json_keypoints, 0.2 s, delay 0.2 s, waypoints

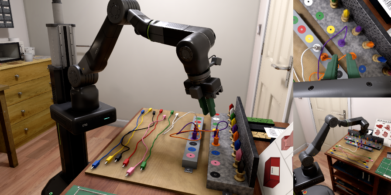R 755 84 140, 13 34 -93, 99 -8 11, 17. Camera 1119 -547 407, -69 66 -30, 69 73 0
{"arm": {"points": [739.8, 42.9, 251.3, 736.8, 85.4, 137.6, 773.0, 82.7, 141.5]}}

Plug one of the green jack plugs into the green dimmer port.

{"arm": {"points": [715.6, 28.5, 267.5, 715.6, 36.2, 146.4, 751.6, 38.3, 152.0]}}
